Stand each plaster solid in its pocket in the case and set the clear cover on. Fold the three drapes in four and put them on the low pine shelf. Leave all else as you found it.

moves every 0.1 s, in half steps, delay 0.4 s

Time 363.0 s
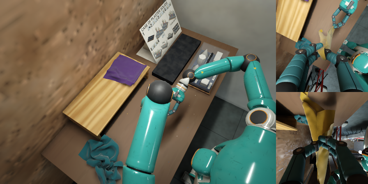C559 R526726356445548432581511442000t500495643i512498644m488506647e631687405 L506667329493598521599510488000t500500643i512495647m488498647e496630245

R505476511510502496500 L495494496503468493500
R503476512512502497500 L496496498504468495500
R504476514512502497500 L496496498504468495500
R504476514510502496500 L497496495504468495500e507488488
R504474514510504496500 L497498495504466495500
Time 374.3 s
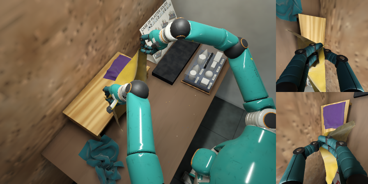C559 R500659408444575535564566460000t500496642i512498644m488506647e597650396 L462669347445575535437434541000t500499643i512494647m488498647e505623252

hold
hold
hold
hold
hold
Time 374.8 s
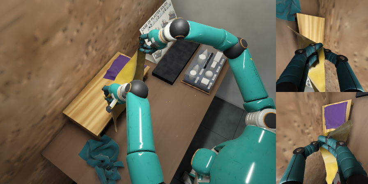C559 R499659409443574536563567461000t500496642i512498644m488506647e597651396 L461669348443574536437433540000t500499643i512494647m488498647e505623253

hold
hold
hold
hold
hold
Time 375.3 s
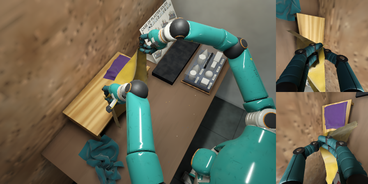C559 R499659409443574536563567461000t500496642i512498644m488506647e597651396 L461669348443574536437433540000t500499643i512494647m488498647e505623253

hold
hold
hold
hold
hold
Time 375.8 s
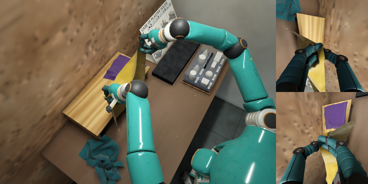C559 R499659409443574536563567461000t500496642i512498644m488506647e597651396 L461669348443574536437433540000t500499643i512494647m488498647e505623253

hold
hold
hold
hold
hold
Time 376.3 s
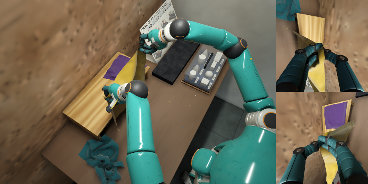C559 R499659409443574536563567461000t500496642i512498644m488506647e597651396 L461669348443574536437433540000t500499643i512494647m488498647e505623253

hold
hold
hold
hold
hold
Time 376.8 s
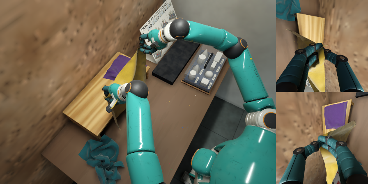C559 R499659409443574536563567461000t500496642i512498644m488506647e597651396 L461669348443574536437433540000t500499643i512494647m488498647e505623253

hold
hold
hold
hold
hold
hold
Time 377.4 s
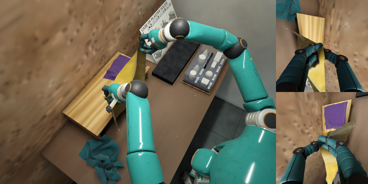C559 R499659409443574536563567461000t500496642i512498644m488506647e597651396 L461669348443574536437433540000t500499643i512494647m488498647e505623253

hold
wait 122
L499498498497498502500
R503498501 L498498497493496504500
L498500497490494506500
L500500496488494508500
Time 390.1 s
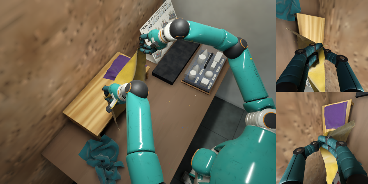C559 R499659409443574536563567461000t500496642i512498644m488506647e597651396 L461669348443574536437433540000t500499643i512494647m488498647e505623253

R502498499 L500498496487494509500
L498498494487494509500
R503498501 L500500496487494509500
R503500501 L498500497488494510500
R503500501 L498498497489494509500
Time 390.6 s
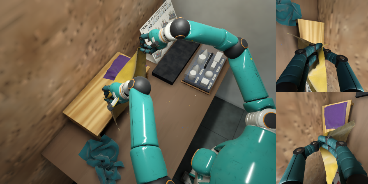C559 R499659410443574536563567461000t500496642i512498644m488506647e597651396 L461669347438574527439433543000t500499643i512494647m488498647e507623256

R502498499 L500498496488494508500
R502498499 L498498494487494509500
R502498499 L498500494487494509500
R503500501 L500500496488494508500
R503498501 L500498496488494508500
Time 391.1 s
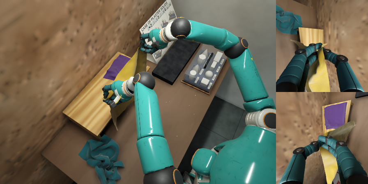C559 R500658409443574536563567461000t500496642i512498644m488506647e598651396 L460669345431571515442434548000t500499643i512494647m488498647e511623261

L498498497490496506500
L499500498495496503500
hold
hold
hold
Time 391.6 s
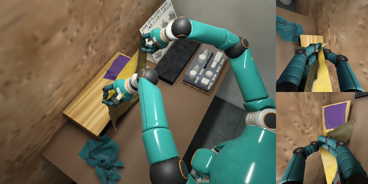C559 R500658409443574536563567461000t500496642i512498644m488506647e598650396 L460668344426567503444436552000t500499643i512494647m488498647e515624267

hold
hold
hold
hold
hold
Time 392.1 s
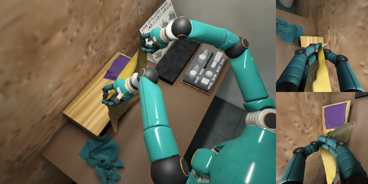C559 R500658409443574536563567461000t500496642i512498644m488506647e598650396 L459668343425566502444436552000t500499643i512494647m488498647e516624268

hold
hold
hold
hold
hold
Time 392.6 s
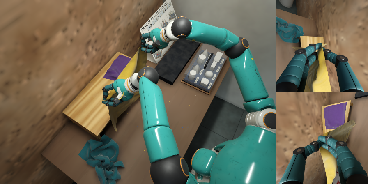C559 R500658409443574536563567461000t500496642i512498644m488506647e598650396 L459668343425566502444436552000t500499643i512494647m488498647e516624268

hold
hold
hold
hold
hold
hold
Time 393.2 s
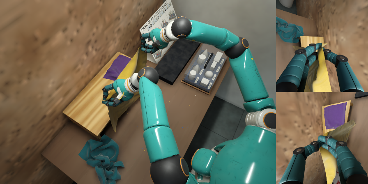C559 R500658409443574536563567461000t500496642i512498644m488506647e598650396 L459668343425566502444436552000t500499643i512494647m488498647e516624268

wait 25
R504512502499500498500 L503512501
R509526504498500497500 L508524502499500498500
R515538505497500495500 L514538500498500497500
R523544502496500493500 L521544499498500494500
R532546494496500493500 L527544490497500492500e500496493
R536540482496500493500 L531540482497500492500e505488490
R537536476496500493500 L535536477496498493500e501492490
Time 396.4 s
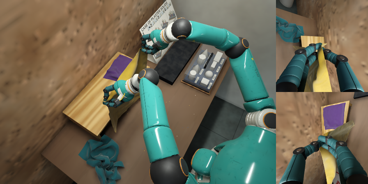C559 R501661410444575535564566460000t500496642i512498644m488506647e599652397 L460671343426567501444436552000t500499643i512494647m488498647e515625269

R537538476495500492500 L535538477496498493500e496496490
R536540479495500492500 L534540478495498492500e497498495
R536540479495500492500e531502504 L532538480495498492500e498496497
R536538479495500492500 L535536480495498492500
R535534477493500493500 L535536480495498492500
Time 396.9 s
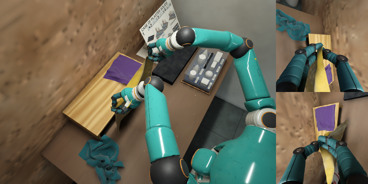C559 R510672407449580532567561458000t500496642i512498644m488506647e607655400 L468682340430571500440441554000t500499643i512494647m488498647e515624267

R534542478494500490500 L534544478495496492500
R534542478495500492500 L532540480495496492500
R534540478495500492500 L532538480495498492500
R536538479495500492500 L532540480496498490500
R536540479494500490500 L532540480496498490500
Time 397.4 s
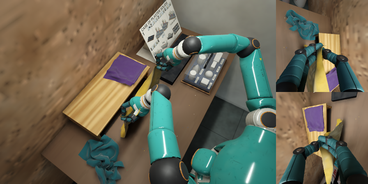C559 R520683400455585528571553455000t500496642i512498644m488506647e615657401 L478693334435576495435448555000t500499643i512494647m488498647e515623266

R534540478494500490500 L533538481495498492500
R534540478495500492500 L533538481495498492500
R534540478495500492500 L532540480494498490500
R535540480495500492500 L532540480494498490500
R534540478495500492500 L533540481495498492500
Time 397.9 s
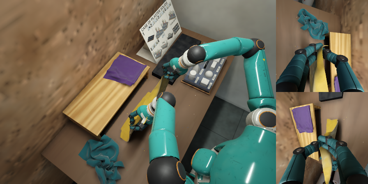C559 R530694394462589524575545452000t500496642i512498644m488506647e621659402 L487704328442581491430456556000t500499643i512494647m488498647e513624266

R534542478495500492500 L533540481495498492500
R532542480495500492500 L530542481495498492500
R533542481494500490500 L530542481496498490500
R533542481495500492500 L529542482497498492500e500510512
R532542480495500492500 L529542482496498493500
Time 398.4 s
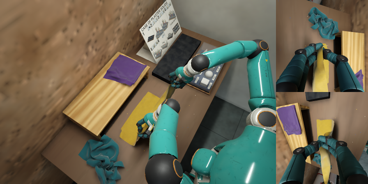C559 R539706388469593520579537450000t500496642i512498644m488506647e626661403 L496715322449584485425465557000t500499643i512494647m488498647e512627268

R532544480495498492500 L529542482495498492500
R532542480495500492500e513500499 L530540483495498492500
R530542481495500492500 L529542482495498492500
R530542481494500494500 L529542482496498493500
R532546480493500493500 L529544482496498493500
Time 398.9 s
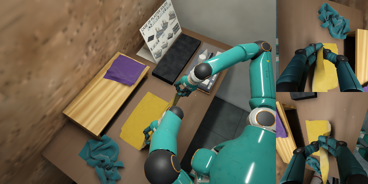C559 R548718382477596515581528448000t500496642i512498644m488506647e631663403 L505727317455587481422473556000t500499643i512494647m488498647e512630271

R533544481495500492500 L529542482495498492500
R531540482496500493500 L527542483495498492500
R524532485496500493500 L522534486497498492500
R517524489 L517524489
R508514495 L508512495499500498500
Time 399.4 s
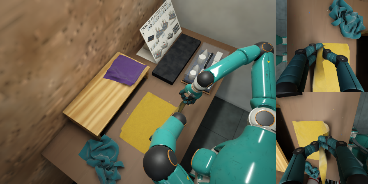C559 R556729377483598510583520447000t500496642i512498644m488506647e634664403 L512738312461589476420480556000t500499643i512494647m488498647e511636276

R503504498
hold
hold
hold
hold
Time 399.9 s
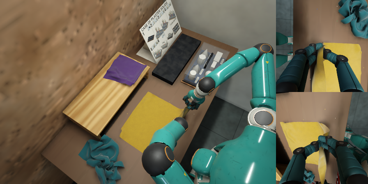C559 R563738373488599507584514447000t500496642i512498644m488506647e635667403 L519747308467590473418486556000t500499643i512494647m488498647e510641278

hold
hold
hold
hold
hold
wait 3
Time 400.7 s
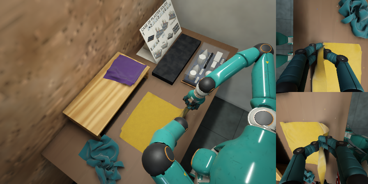C559 R563738373488599507584514447000t500496642i512498644m488506647e635667403 L518747308467590473418486555000t500499643i512494647m488498647e510641278

hold
hold
hold
hold
hold
hold
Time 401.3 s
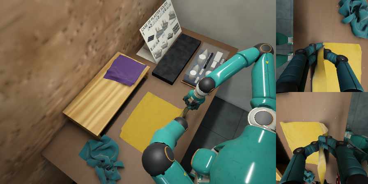C559 R563738373488599507584514447000t500496642i512498644m488506647e635667403 L518747308467590473418486555000t500499643i512494647m488498647e510641278

hold
hold
hold
hold
hold
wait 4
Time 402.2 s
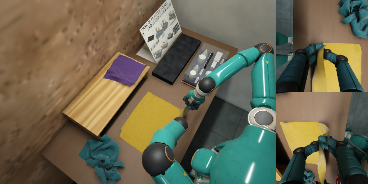C559 R563738373488599507584514447000t500496642i512498644m488505647e635667403 L518747308467590473418486555000t500499643i512494647m488498647e510641278

hold
hold
hold
hold
hold
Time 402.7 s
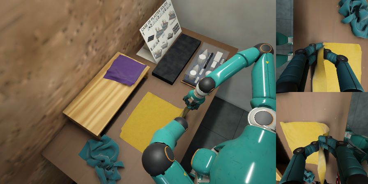C559 R563738373488599507584514447000t500496642i512498644m488505647e635667403 L518747308467590473418486555000t500499643i512494647m488498647e510641278

hold
hold
hold
hold
hold
hold
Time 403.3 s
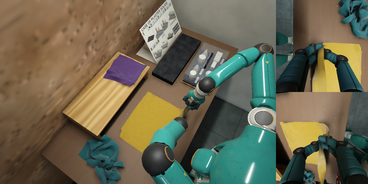C559 R563738373488599507584514447000t500496642i512498644m488505647e635667403 L518747308467590473418486555000t500499643i512494647m488498647e510641278

hold
hold
hold
hold
hold
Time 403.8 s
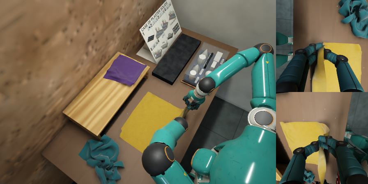C559 R563738373488599507584514447000t500496642i512498644m488505647e635667403 L518747308467590473418486555000t500499643i512494647m488498647e510641278

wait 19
R498498501 L498498501
R492494505499500498500 L493494504
R482488509 L485488507499500498500
R470482517499500498500 L474482512
R462478522498500497500 L469476518498498497500
R458480524 L467476519498498497500
R457480525501500497500 L465478520498498497500
R458484527501500497500 L464484521
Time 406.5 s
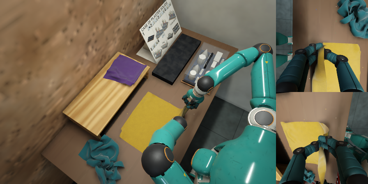C559 R561736374489599507584513447000t500496642i512498644m488505647e634667403 L517745309467590473418487555000t500499643i512494647m488498647e509640278

R458488527499500498500e465500501 L462488522499500498500
R455494526499500498500 L463492524499500498500
R455500526 L463498524499500498500
R456510528 L463508524
R458516527 L465512523503500501500
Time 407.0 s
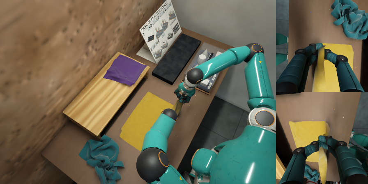C559 R550731381492600505584510447000t500496642i512498644m488505647e625668404 L508740314470591471417490554000t500499643i512494647m488498647e506641275

R461522525 L465518520504500500500
R461524525501500502500 L465522520504502500500
R460526523 L465524520504502500500
R462528522 L468524520504500500500
R463528524501500502500 L468524520503500498500
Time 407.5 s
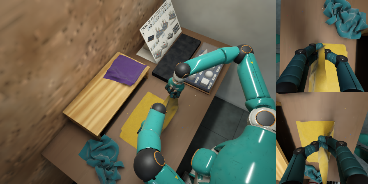C559 R538732388493600504584508447000t500496642i512498644m488505647e614671405 L497740321471591471417491554000t500499643i512494647m488498647e503646276

R463528524 L468524520503500498500
R462528522501500502500 L468526520506500498500
R464530521 L470528519
R466532522501500502500 L470528517504502500500
R466534522 L470528517504502500500
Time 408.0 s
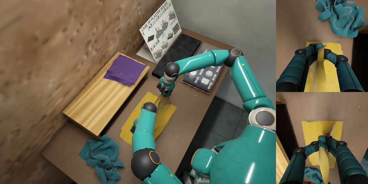C559 R528739395492600505584509447000t500496642i512498644m488505647e606676404 L488747327473593474417491554000t500499643i512494647m488498647e501654277

R468536520501500502500 L470530517504500500500
R470538519 L473532517504500500500
R469536518502500503500 L473532517504500500500
R469536518 L472530516504500500500
R469538518 L472532516504500500500
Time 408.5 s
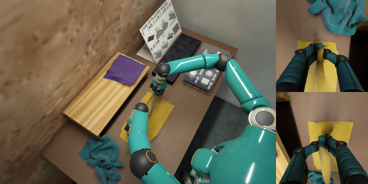C559 R518748401492600505584510447000t500496642i512498644m488505647e597682402 L480754332473594478417490555000t500499643i512494647m488498647e499663279

R471538518 L473532517504500500500
R476530515 L480526513503502498500
R483520511 L487516509
R492508505 L493508504503500501500
R498504501501500502500 L498504501
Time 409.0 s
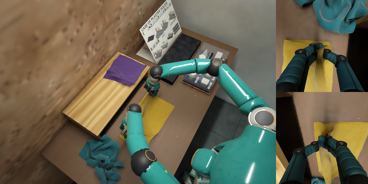C559 R510759406490599506584511447000t500496642i512498644m488505647e588688399 L472763336474595481417488554000t500499643i512494647m488498647e500673282

hold
R500500500
hold
hold
hold
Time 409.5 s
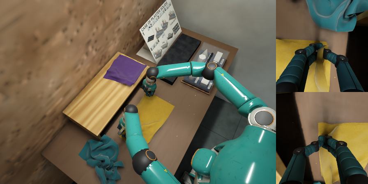C559 R506763409490599506584512447000t500496642i512498644m488505647e584692396 L469767339475595483417488554000t500499643i512494647m488498647e500679283

R497498499
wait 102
R501498502 L502498499499504498500
L503494498495510496500
R502498499 L505490497494516494500
R502498499 L507488496492522495500
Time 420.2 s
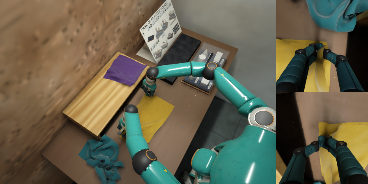C559 R505763409490599506584512447000t500497642i512498644m488505647e584691396 L469767339475595483417488554000t500499643i512494647m488498647e500679283

R503496501 L507486496492522495500
L508488495491522494500
R500498500 L507488493491522494500
R500498500 L506488494491522494500
L505490497491522494500
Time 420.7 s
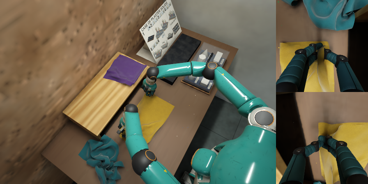C559 R506763409490599506584512447000t500497642i512498644m488505647e584691397 L470765338476595482424493564000t500499643i512494647m488497647e500678282

R501500502 L505496497491522494500
L503500498491522494500
R498504501 L499502498491522494500
R497504502 L497504499490522492500
R497504502 L497506499490522492500
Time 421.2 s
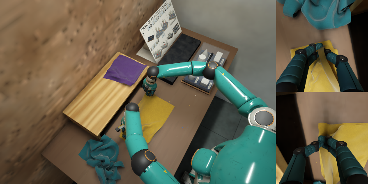C559 R506762409490599506584512447000t500497642i512498644m488505647e585691397 L472762336477595479438503579000t500499643i512494647m488497647e500675282

R497504502 L500508500491522494500
R498506501 L500506500491522494500
R499504503 L500504500494518494500
R499502503 L498502501495512496500
L499502498496506498500
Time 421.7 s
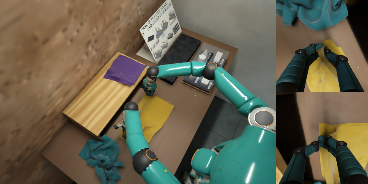C559 R506763409490599506584512447000t500497642i512498644m488505647e584691396 L472763336479594475457514589000t500499643i512495647m488497647e501678283

hold
hold
hold
hold
hold
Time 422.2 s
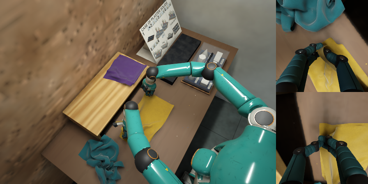C559 R505764410490599506584512447000t500497642i512498644m488505647e584692396 L472764336479594473470521593000t500499643i512495647m488497647e502681285

R501502502
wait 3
R508492497 L506496498501496502500
R518484491 L513492494503490505500
R525472484 L521486489504486507500
R531468478e530470517 L528482484505480508500
R533464477499500498500e530468517 L528482484506478510500e495454492
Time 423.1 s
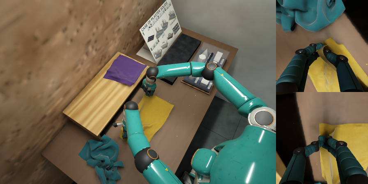C559 R505764410490599506584512447000t500497642i512498644m488505647e584692396 L472764336479594473470521593000t500499643i512495647m488497647e502681285

R534464478 L529482486505478508500
R534466478499500498500 L531482485505478508500
R534464478 L528480484505478511500
R533464477499500498500 L529482486504478510500
R535466477 L531482485505478508500
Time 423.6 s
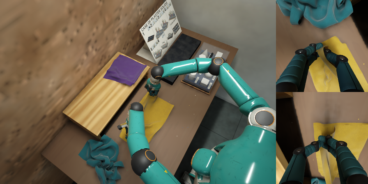C559 R512757406490599507584512447000t500497642i512498644m488505647e591686400 L477760333476593474455514588000t500499643i512495647m488497647e500671282

R537470476499500498500 L531484485505480508500
R537472476 L530486483504482507500
R539476475499500498500 L531490482503484505500
R542480476 L533490481502488503500
R543482475 L533490481499490503500
